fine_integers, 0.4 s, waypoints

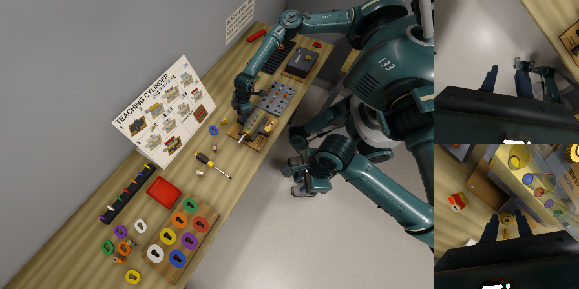R 534 11 55, 1 1 -100, -43 90 1, 35. L 346 378 222, 0 0 -100, 0 -100 0, 36. Base. Camera 556 572 823, 9 -46 -88, -100 -7 -7
53402,1110,5549,-6824,30562,171,3530,34609,37772,22230,-31369,-50,-22,3624,0,0,0

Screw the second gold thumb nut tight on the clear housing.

53390,1152,5453,-7912,30339,151,30,34605,37760,22236,-31367,-50,-20,3624,-16,-51,8
